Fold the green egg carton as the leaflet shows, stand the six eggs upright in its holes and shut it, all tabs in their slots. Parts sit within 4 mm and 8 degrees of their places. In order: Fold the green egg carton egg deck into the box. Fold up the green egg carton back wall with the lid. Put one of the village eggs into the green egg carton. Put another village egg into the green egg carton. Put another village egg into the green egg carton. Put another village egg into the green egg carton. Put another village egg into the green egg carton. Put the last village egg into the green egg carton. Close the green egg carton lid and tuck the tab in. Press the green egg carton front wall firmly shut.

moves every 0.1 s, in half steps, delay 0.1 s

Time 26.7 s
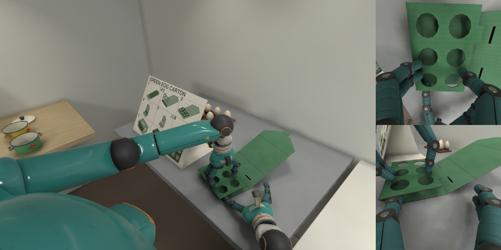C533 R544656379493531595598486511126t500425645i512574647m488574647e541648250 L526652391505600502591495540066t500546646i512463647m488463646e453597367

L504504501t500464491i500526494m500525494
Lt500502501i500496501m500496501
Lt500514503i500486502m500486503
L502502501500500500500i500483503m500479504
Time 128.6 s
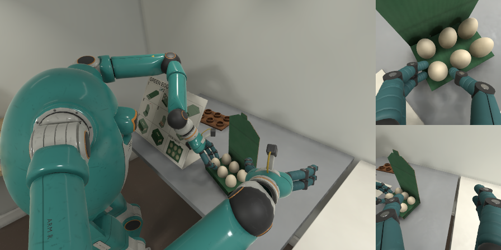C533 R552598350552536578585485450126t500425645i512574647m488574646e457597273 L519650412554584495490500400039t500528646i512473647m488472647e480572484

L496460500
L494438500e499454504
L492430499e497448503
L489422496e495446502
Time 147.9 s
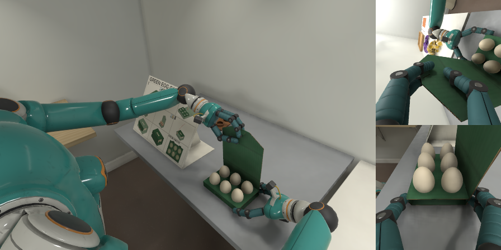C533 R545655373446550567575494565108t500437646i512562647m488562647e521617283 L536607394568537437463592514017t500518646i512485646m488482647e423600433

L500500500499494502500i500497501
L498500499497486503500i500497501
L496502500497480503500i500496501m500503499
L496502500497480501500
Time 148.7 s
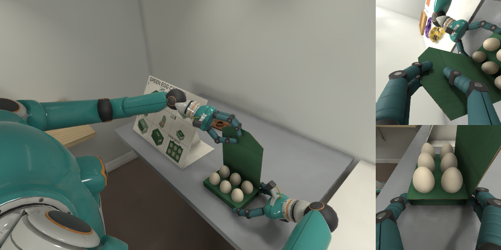C533 R545655373446550567575494565108t500436646i512562647m488562647e521617283 L534607394582538456458591500018t500518646i512482647m488483646e417600438

L496498499498478499500i500499500m500502500
hold
L499498502i500499501
Li500499501m500502499
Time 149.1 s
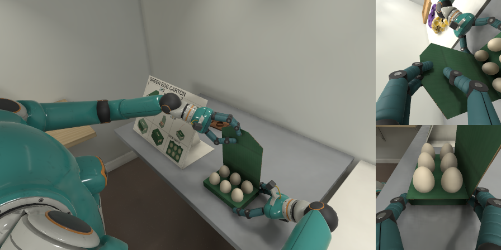C533 R545654373446550567575494566108t500436646i512562647m488562647e521617283 L534606394586537467458591494018t500518646i512483646m488484647e415602439

hold
Lm500501499
hold
L501500503500508500500
L503500503500520500500
L505496504500528500500
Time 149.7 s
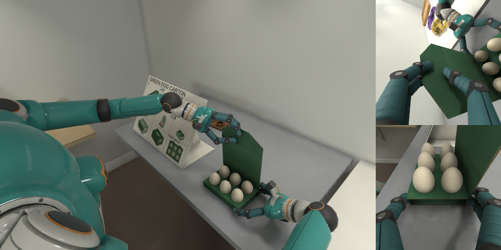C533 R545655373446550567575494566108t500436646i512562647m488562647e521617283 L534606394585538462458591496018t500518646i512483647m488484647e415600439

L506494502500532500500i500499500m500501500
L504490500495526502500
L500484494489514506500m500499500
L498478495485502511500
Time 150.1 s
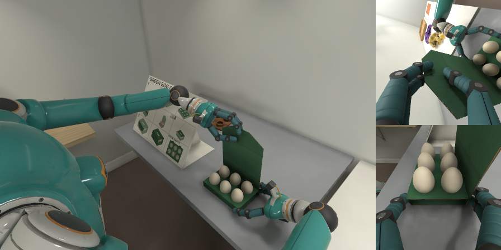C533 R545655373446550567575494566108t500436646i512562647m488562647e521617283 L535605394575537446457590502017t500518646i512483647m488485646e418597438

L499476497478494517500e504478506
L499482497461482528500i500501500m500499500
L501492498443470542500
L500498500433466552500
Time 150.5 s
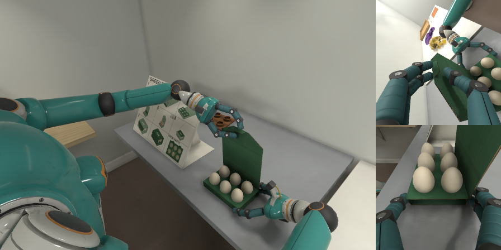C533 R545655373446550567575494566108t500436646i512562647m488562647e521617283 L534601393573537443445582484018t500518646i512482647m488484646e419594439

L499500502431464553500
L499502502428462554500e497486507
L500500500429464552500
L500500500449474538500
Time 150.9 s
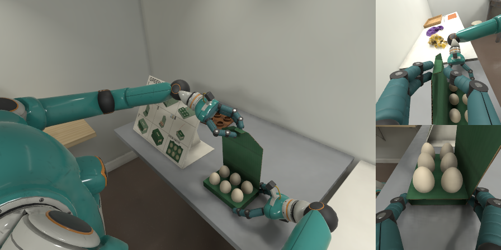C533 R545655373446550567575494566108t500436646i512561647m488562647e521617283 L534601393573537443432534435018t500518646i512483647m488483646e419592440

L500500500476488519500
hold
hold
L512490492497486503500
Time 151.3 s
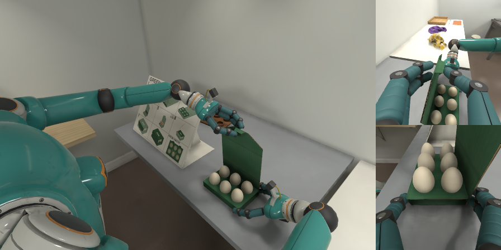C533 R545655373446550567575494565108t500436646i512561647m488562647e521617283 L534601393573537443437504422018t500518646i512483647m488483646e419591440

L519480479492472505500
L495486464486472508500
L465504452481476510500e480494514
L448518450476476512500e474532507
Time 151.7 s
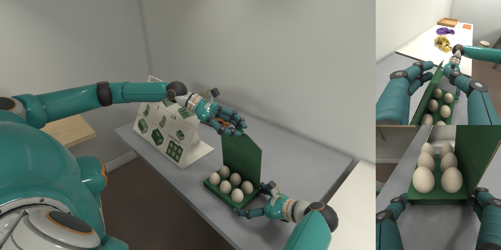C533 R545655373446550567575494566108t500436646i512561647m488562647e521617283 L534598387580538454451496413018t500518646i512483647m488483646e419585442

L446526451473476513500e475560499
L449532455473476513500
L454536459474476512500
L459540463474476512500
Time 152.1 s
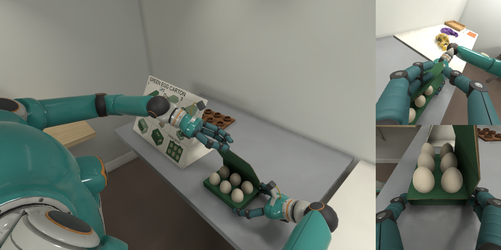C533 R545655373446550567575494566108t500436646i512561647m488562647e521617283 L523604377584537461469475408018t500518646i512483647m488482646e414596442

L462544466472476511500
L465548469473476509500
L469552473473476509500m500502501
Rt500514502m500481503 L473556477473476509500e468602426
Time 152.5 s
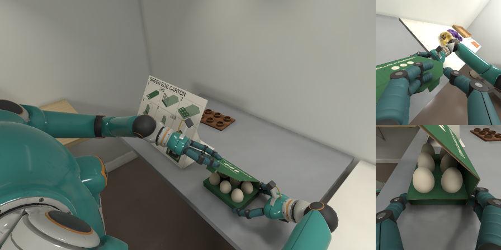C533 R545655373446550567575494566108t500436646i512561647m488562647e521617283 L514614371588537470489454412018t500518646i512483647m488482646e409616434

L476558480473476509500e461612401
L479560481472476506500m500501500e453606388
L483560483473478505500e446592379
L488562487471478504500m500500499e444574378
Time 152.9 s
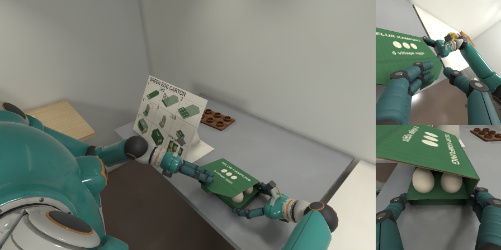C533 R545655373446550567575493565108t500436646i512561647m488561647e521617283 L509626367590537478507436424017t500518646i512483647m488484647e400638414

L491560490471478504500e448556384
L491562490471478502500m500499499e448542384
L491558490471478502500e452530390
L494538493480484501500e469514424
